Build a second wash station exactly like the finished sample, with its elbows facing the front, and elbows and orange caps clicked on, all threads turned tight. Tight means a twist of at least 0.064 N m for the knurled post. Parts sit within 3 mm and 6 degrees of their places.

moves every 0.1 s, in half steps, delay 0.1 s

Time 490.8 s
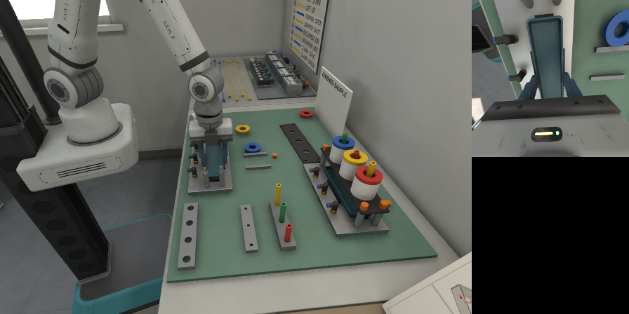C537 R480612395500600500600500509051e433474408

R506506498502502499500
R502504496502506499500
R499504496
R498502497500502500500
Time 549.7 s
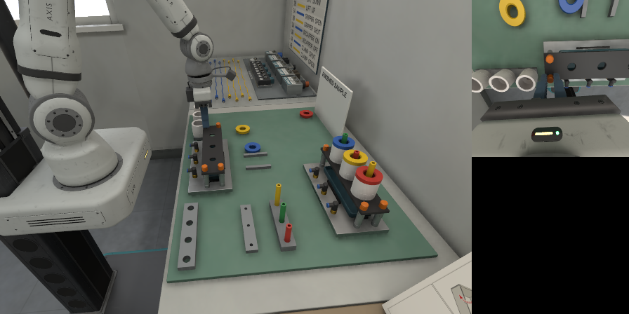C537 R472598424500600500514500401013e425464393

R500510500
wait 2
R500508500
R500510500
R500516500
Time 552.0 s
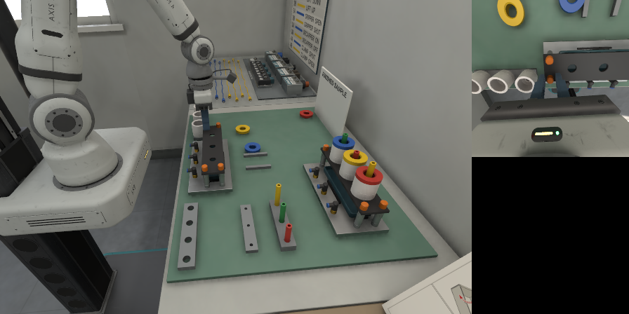C537 R472599424500600501514501401021e427464393

R496468511500496500500
R488466540499478498500
R479480570500456500540
R474502594500444500540
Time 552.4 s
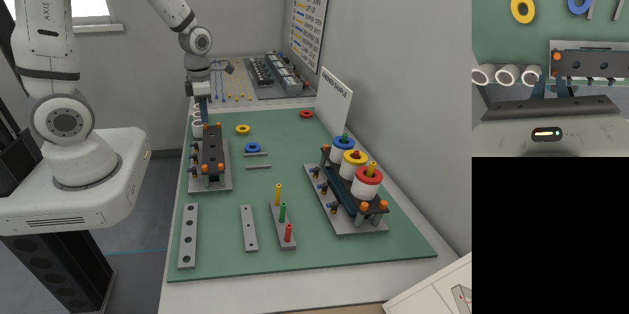C537 R470594429501600500524500403021e423463392

R471516596500442500540
R472526593500442500540
R474526587501446502532
R481520566501460502500
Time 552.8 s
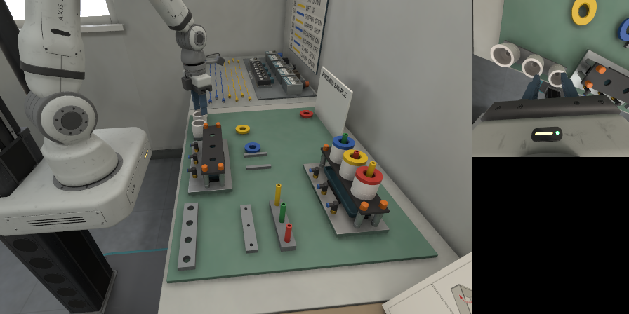C537 R465597448501600500560500420047e425466402

R488514543501476502500
R494506518502488499500
hold
R500500500
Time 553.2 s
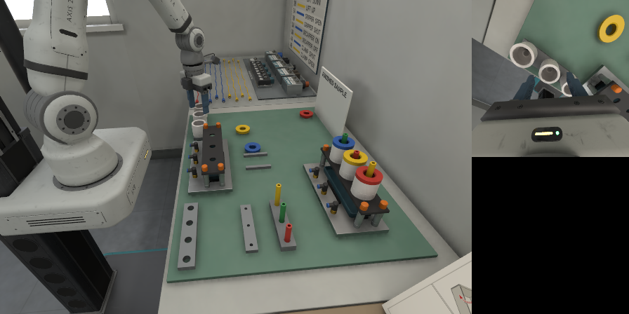C537 R462599456500600500572500431065e426469409

R500500500
hold
hold
R498518501
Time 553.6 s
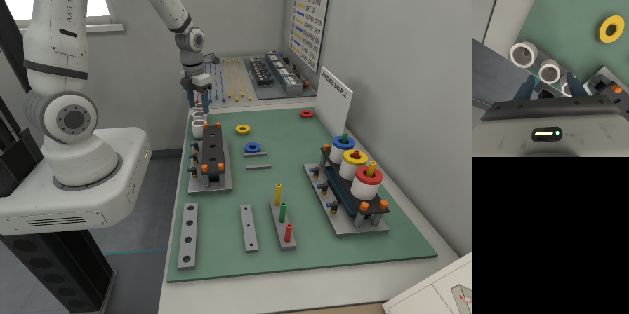C537 R462599456501600500572500431065e426468409

R498538504
R498548504
R498540501
R499522498
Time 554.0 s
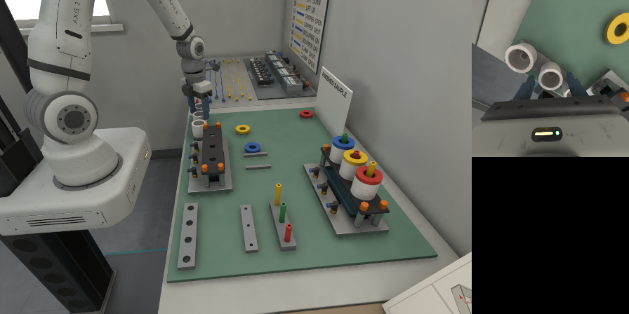C537 R462606457500600500572500431065e429471413

hold
R500500500
R500500500500500500478
hold
hold
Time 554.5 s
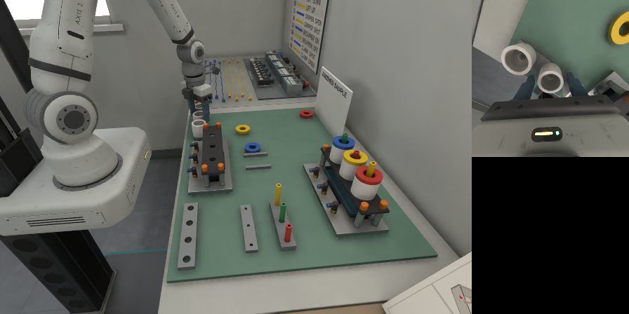C537 R462608457500600500572500431065e430472415

hold
hold
hold
hold
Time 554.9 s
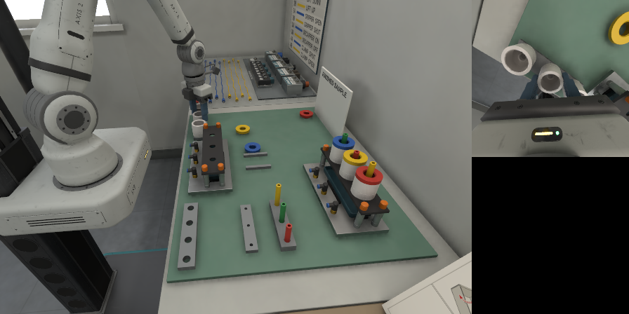C537 R462608457500600500572500431047e430472415

R500500500500500500495
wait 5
R500480500
R499458498500498500500
R503428490500488500500
R507412477500478500500
R519418450500470500500
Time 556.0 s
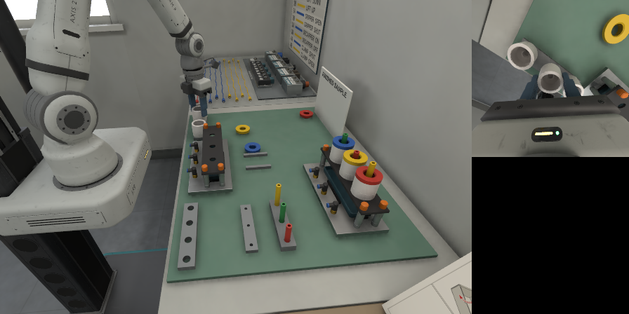C537 R462601456500600500574500433047e427469410

R528440425500466500500
R532460408498464501500
R534472404498464501500
R535482402497462500500
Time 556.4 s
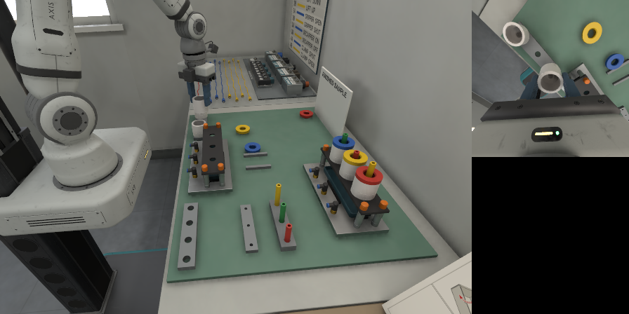C537 R467588443500600501588500452047e420463395

R536492400499462498500
R536502403499464498500
R533510413499468498500
R523520436499476498500
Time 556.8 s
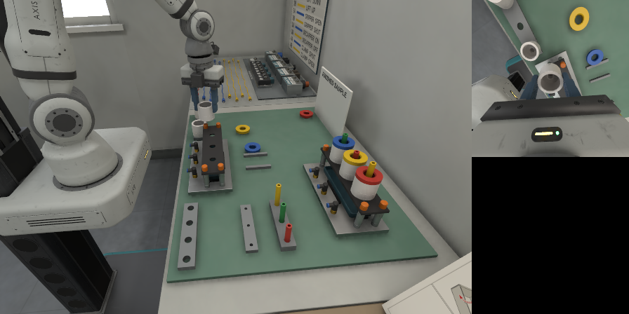C537 R474585423500600501597500476047e418461387

R514522463497484500500
R506516485498492501500
hold
hold
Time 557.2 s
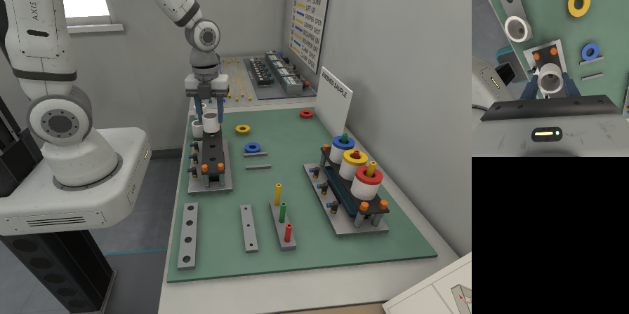C537 R478589414500600500599500489047e420462386

hold
R500500500
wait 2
R500502500
R500506500
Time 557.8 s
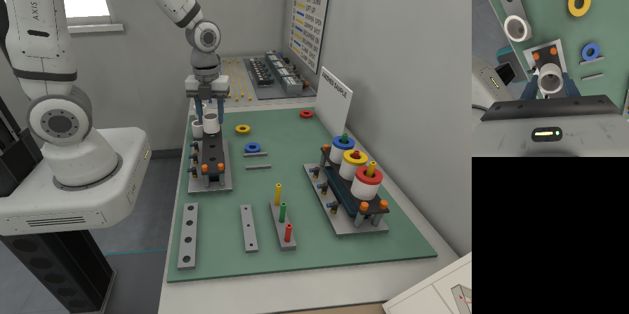C537 R478589414500600500599500489047e421462386

R500510500
R500512500500500497500
R500512500
R500510500
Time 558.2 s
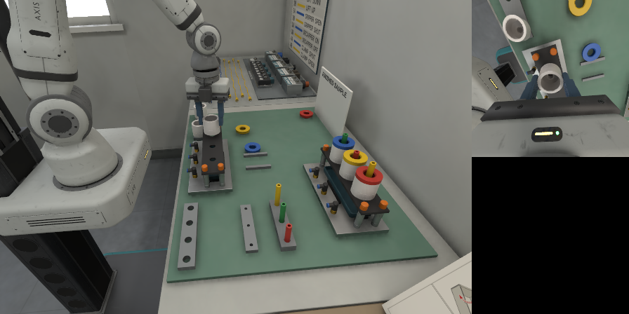C537 R478591414500600500599500488047e422462387

R500510500
R500510500
R500508500
R500504500
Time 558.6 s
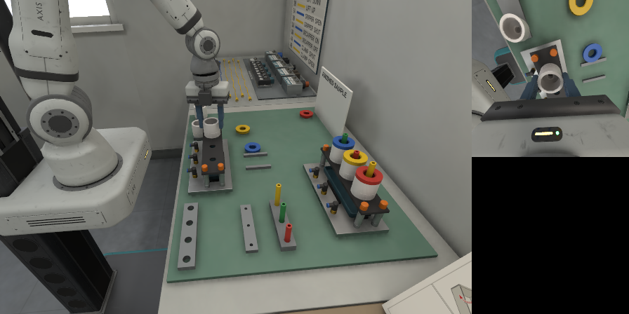C537 R478593414501600500599499489047e424463387

hold
hold
R500500500
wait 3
R500500500500500500510
R500500500500500500508
hold
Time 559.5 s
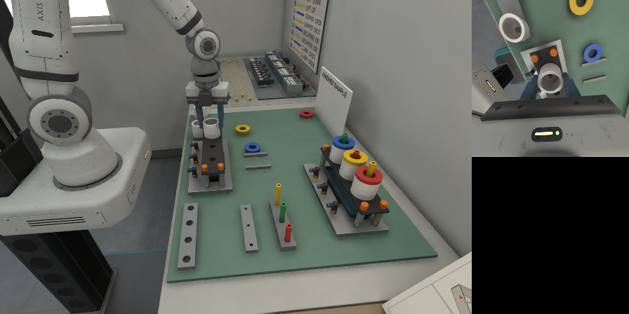C537 R478593414501600500599499489047e424463387

hold
R500492500
R500470500
R497448510
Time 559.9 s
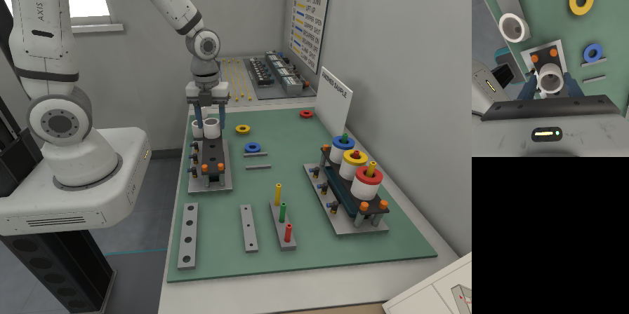C537 R478593414501600500599499489055e424463387

R492434529
R483444556500500500510
R475480585
R469514603
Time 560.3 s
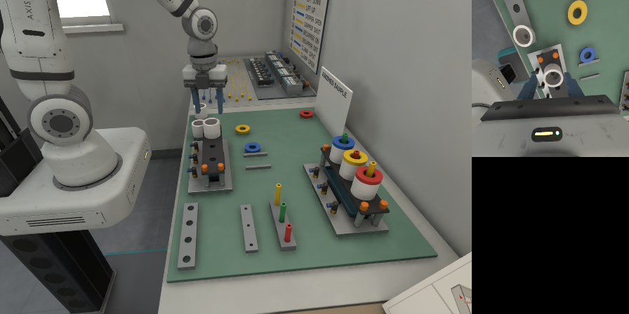C537 R476582419501600500599499488055e415461385

R470530610
R468532612501500502500
R468532612
R468532612
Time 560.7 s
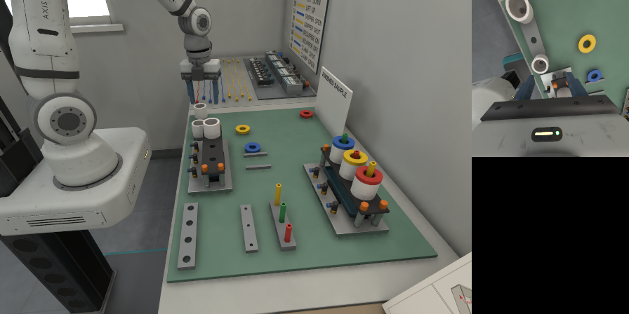C537 R470586441501600500599499489065e420463394

R469530613
R470532607
R473540595
R478550573
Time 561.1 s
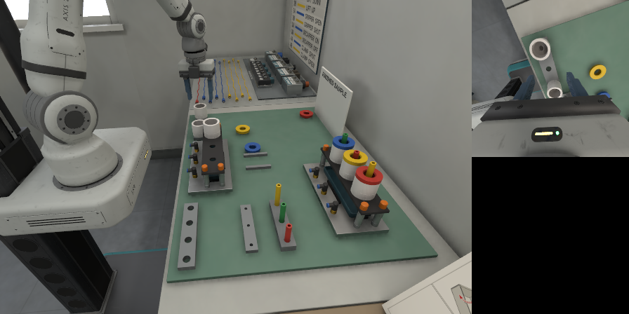C537 R463592463501600500599499489065e424468409

R488560543
R496562518
R501554504
R500538500
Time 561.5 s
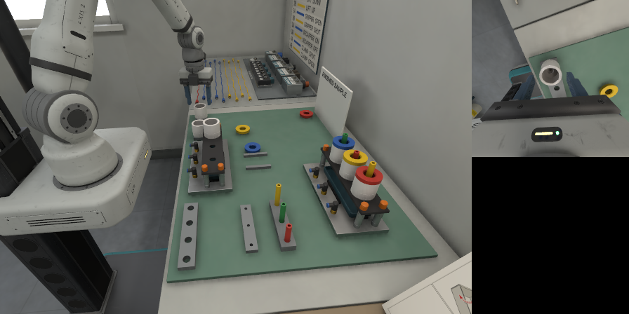C537 R461603474500600500599500488065e428474421

R499520498
hold
hold
hold
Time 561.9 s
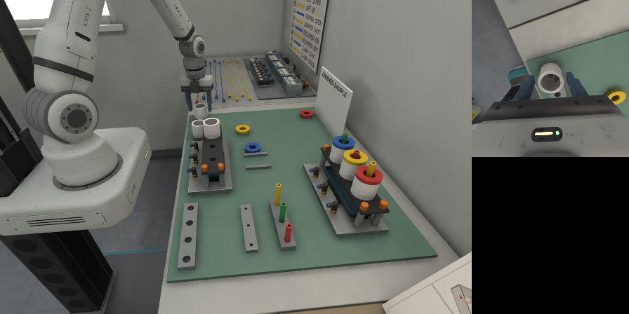C537 R460608473500600500599500489065e430477424

R500500500500500500478
hold
hold
hold
hold
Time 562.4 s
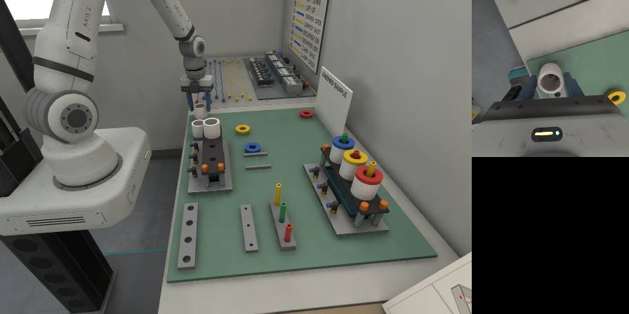C537 R460609473500600500599500489051e430477424

hold
R500490500
R502468499500500500495
R505444486
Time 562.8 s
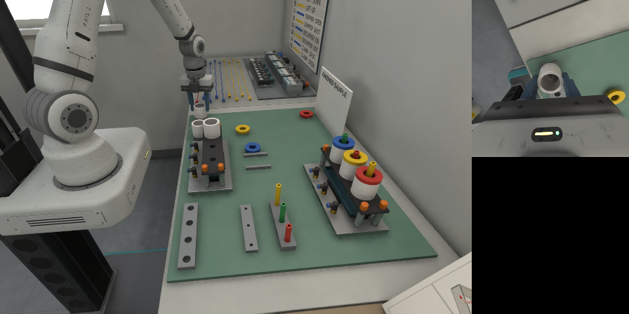C537 R460607473500600500599500489047e430476423

R511430456
R516428426
R522438404
R525446396
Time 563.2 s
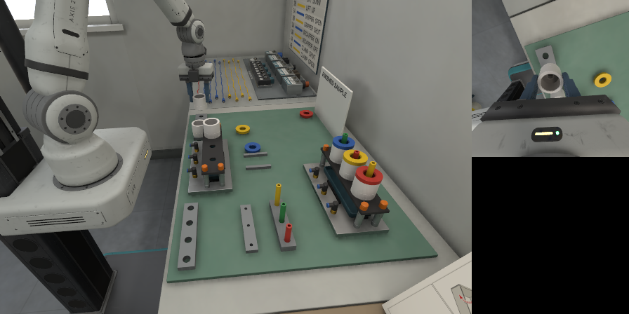C537 R463594463500600501599500489047e426469412

R526452393
R526452391
R524452392
R527454392
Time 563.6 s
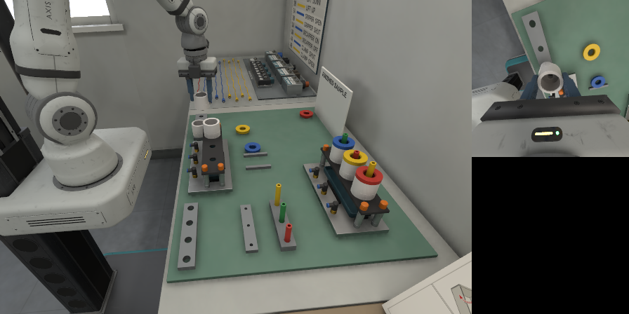C537 R468584442500600501599500488047e419463395

R527456392
R528462389
R528468387
R528482387
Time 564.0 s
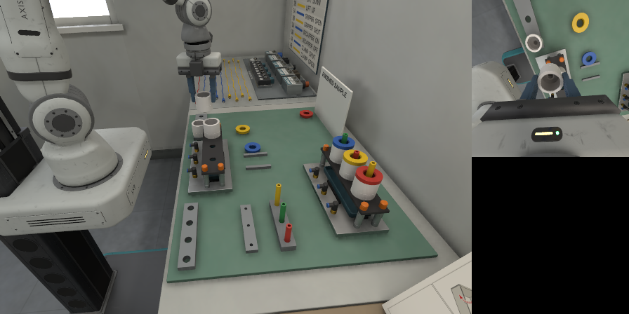C537 R474576420500600501599500488047e411460383

R527502392
R524528410
R516556442
R508570471
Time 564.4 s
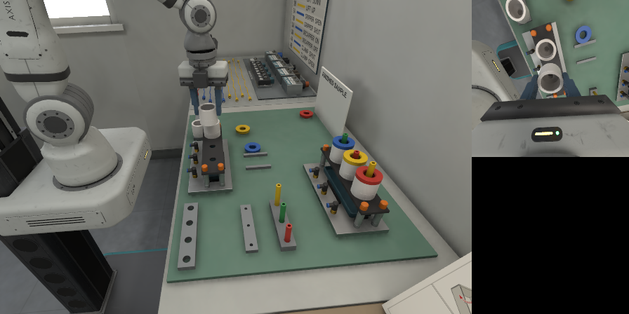C537 R478578400500600501599500488047e408460379

R503564490
R500542497
R500520500
hold
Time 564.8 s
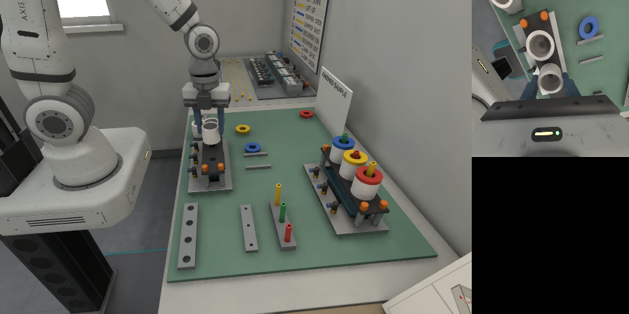C537 R479589398500600500599500489047e418461381

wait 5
R500500500
R500504500
R498510501
R498512501
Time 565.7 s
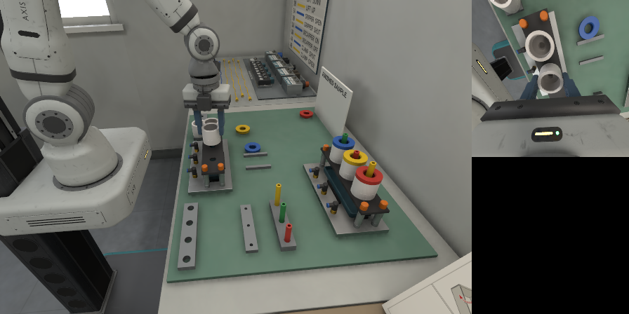C537 R479589398501600500599500489047e419461381

R500512500
R500512500
R500512500
R500510500
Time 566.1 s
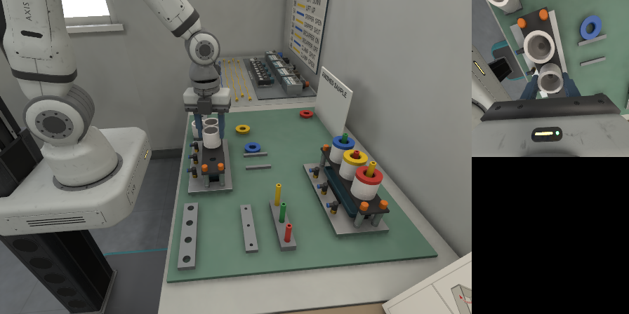C537 R479592398500600500599500489047e421462382

R500508500
hold
hold
R500502500500500500510
R500502500500500500508
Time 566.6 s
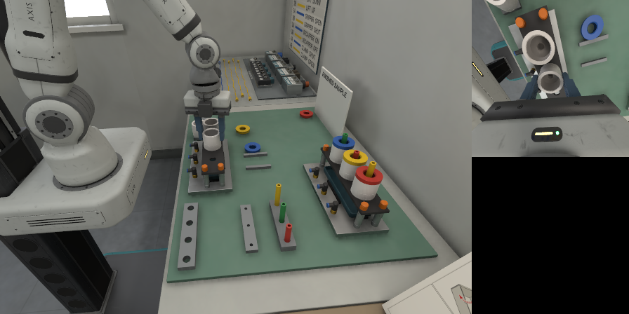C537 R479594398500600500599500489047e423462382

hold
hold
R500492500
R498470501
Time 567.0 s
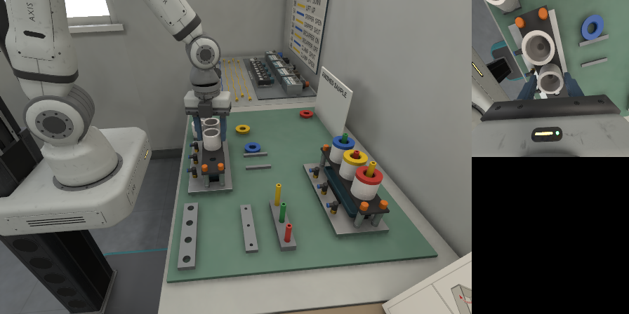C537 R479594398500600500599500489055e423462382

R497446505
R492424519
R484430541
R473470572
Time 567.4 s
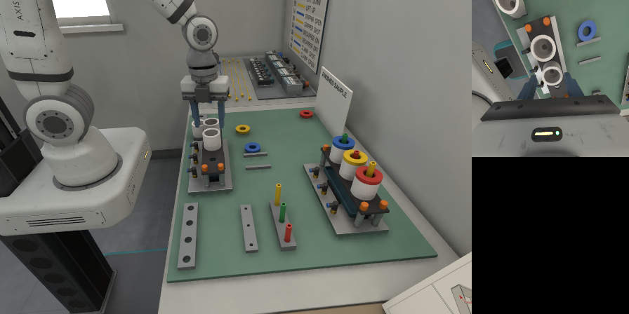C537 R478582401501600500599499488055e414460380

R464512594500500500510
R462534604
R462538604
R462546601
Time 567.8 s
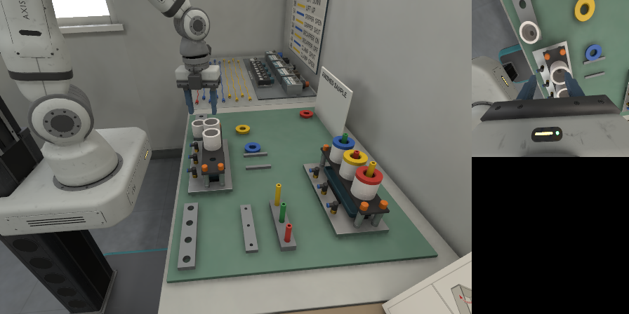C537 R471584419501600500599499488061e412460383

R467554594
R472562578
R479564557
R488566533
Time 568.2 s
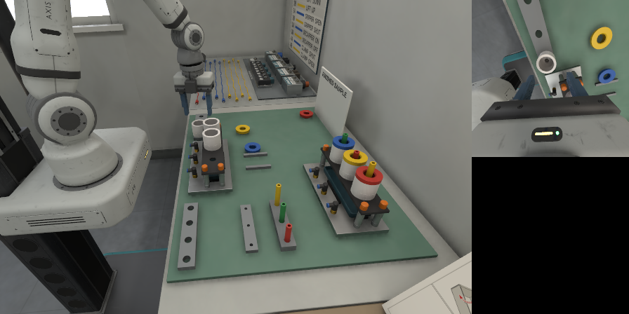C537 R465595437501600500599499489065e420463394

R495564514
R498554504
R498538501
R500518500
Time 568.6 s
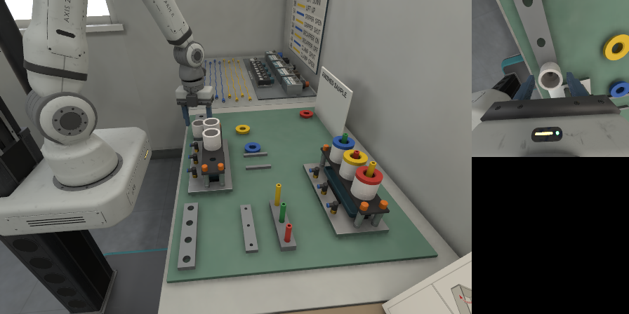C537 R463607440501600500599499489065e429468404

hold
hold
hold
hold
R500500500500500500478
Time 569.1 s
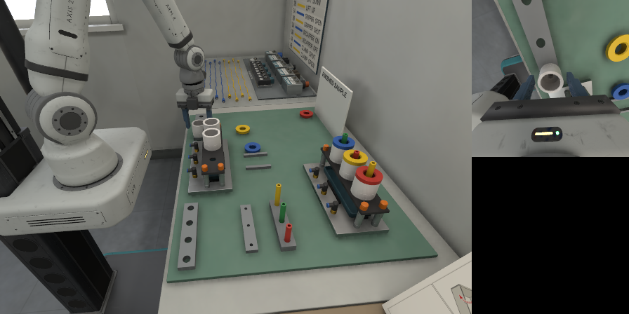C537 R463608440501600500599499489065e430469406

hold
hold
hold
hold
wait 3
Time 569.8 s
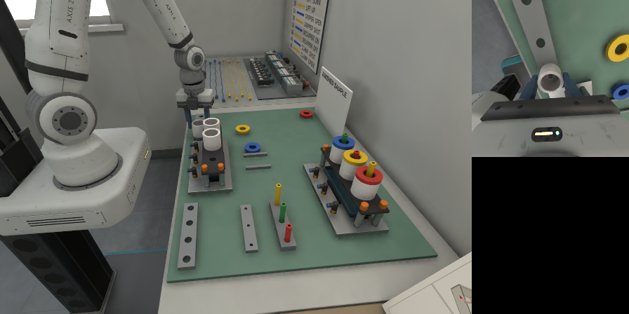C537 R463608440501600500599499489048e430469406

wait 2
R500490500500500500495
R500468500
R501440492
R506412475
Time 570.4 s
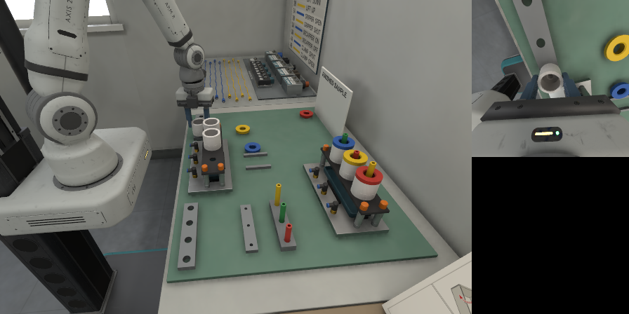C537 R464606440501600500599499489047e429468404

R512398457
R517398441
R520410428
R523426416
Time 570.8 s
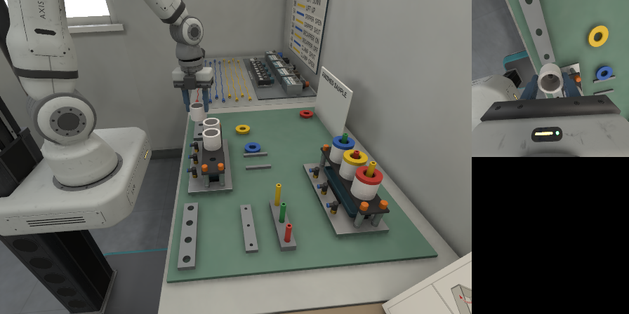C537 R466587432501600501599499489047e416461389

R527444405
R531466394
R534480387
R534488384
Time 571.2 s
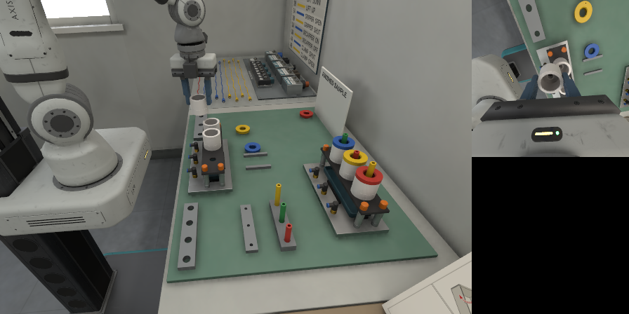C537 R471575414501600501599499488047e405459379

R532494386
R533510390
R528532407
R519560440
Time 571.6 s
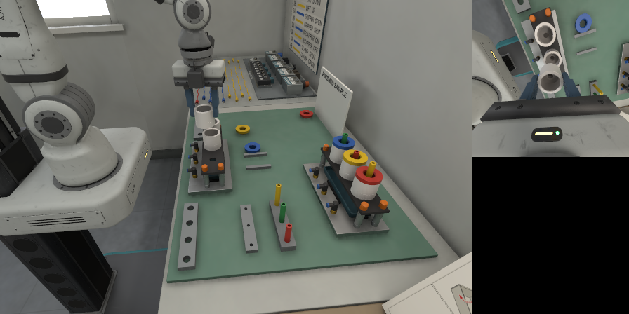C537 R477574391501600501599500488047e404459377

R509572470
R504564489
R502544496
R500522500
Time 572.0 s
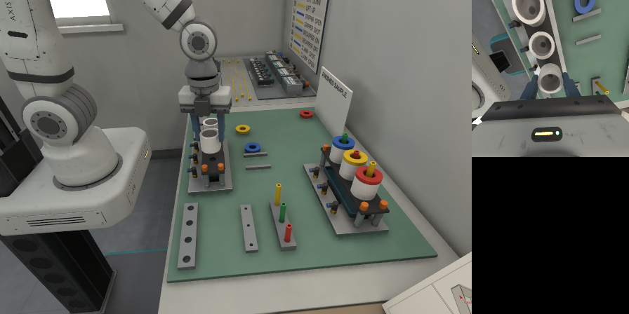C537 R480586383500600500599500489047e415460377

hold
hold
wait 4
R500500500
R501504502
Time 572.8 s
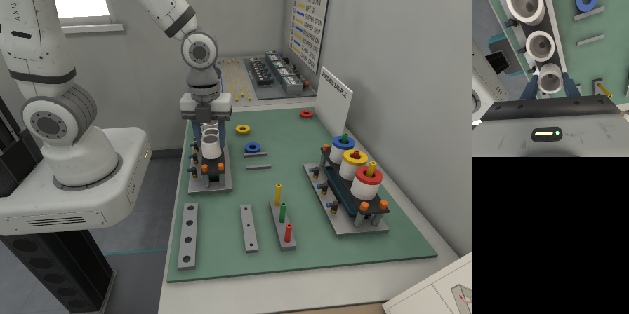C537 R480589383501600500599499489047e417461377

R501510502
R501512502
R500512500
R500510500
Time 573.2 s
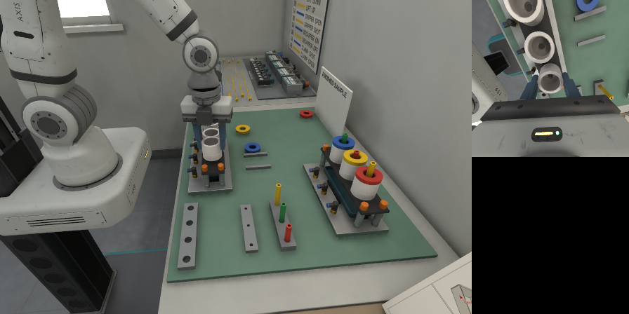C537 R480591383501600500599499489047e419461378

R500510500
R500512500
R500510500
hold
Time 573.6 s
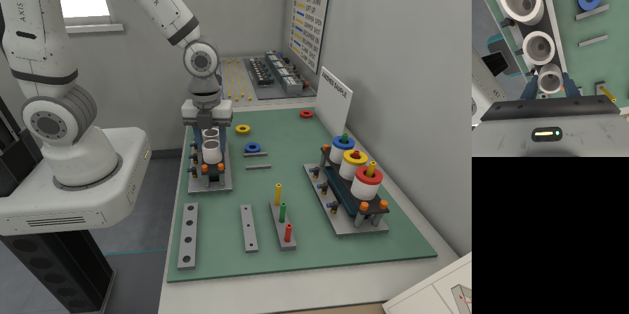C537 R480593383501600500599499489047e422462378

R500502500
hold
hold
R500500500
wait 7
R500500500500500500510
R500500500500500500508
hold
hold
